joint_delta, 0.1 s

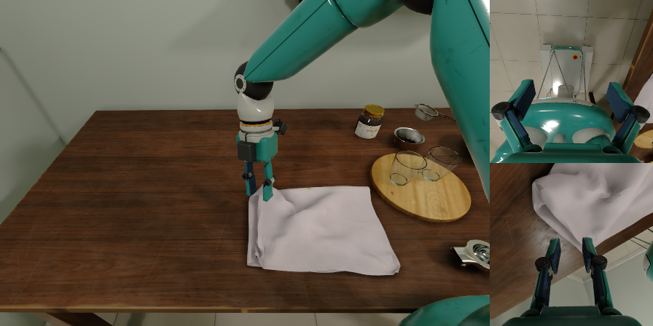R joints 49 24 98 -4 59 79, 332 -481 88, -6 33 -94, -81 53 24, 31. L joints -37 36 91 -17 67 46, 437 -36 232, 0 0 -100, 0 -100 0, 96. Torso joints 503. Camera 357 -134 506, 1 -72 -69, -100 0 -1

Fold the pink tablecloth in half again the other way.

R538553392527596567500 L500500500500501500500
